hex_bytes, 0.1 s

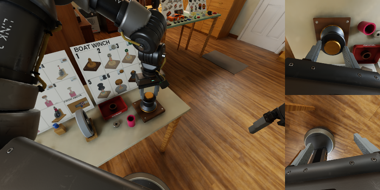R 414 349 146, 0 100 0, 95 0 -31, 110. L 30 397 359, -1 100 0, -95 -1 -30, 58. Base. Head 18 48. Camera 1288, 0 74 67, 100 0 0

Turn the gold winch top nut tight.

8008008008008008000007FE7FF77580080080079F800800800800800
